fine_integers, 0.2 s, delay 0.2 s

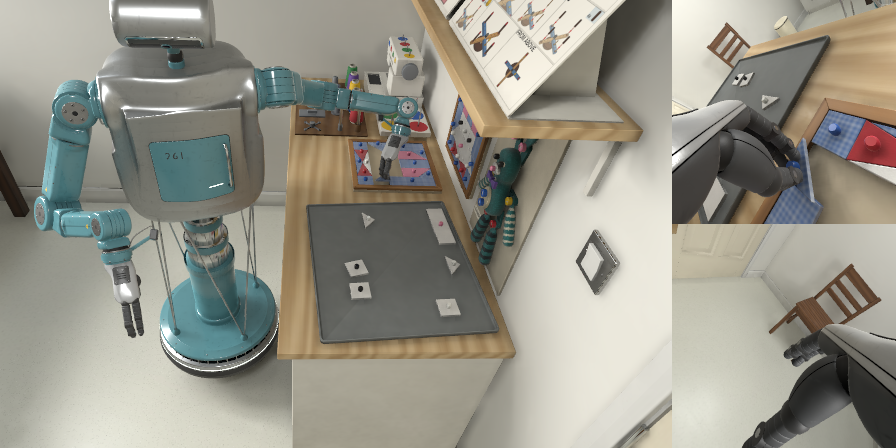R 422 -185 46, 0 0 -100, 100 0 0, 96, tips 15 -12 123, 21 106 124, 4 106 125. L 41 616 55, 1 0 -100, -78 62 0, 6, tips 15 -36 124, 24 -56 126, 6 -58 126. Base. Camera 1211 4 986, -69 26 -67, 30 95 6
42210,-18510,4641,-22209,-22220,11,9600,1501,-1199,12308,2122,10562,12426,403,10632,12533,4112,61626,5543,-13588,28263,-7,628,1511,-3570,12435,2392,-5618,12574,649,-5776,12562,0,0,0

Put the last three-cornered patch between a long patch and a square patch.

42235,-18491,4657,-22209,-22220,10,9600,1500,-1198,12309,2123,10560,12426,403,10630,12534,4047,61524,4228,-13756,28288,-49,0,1583,-4206,12267,2313,-5279,12467,658,-5465,12453,-16,5,0
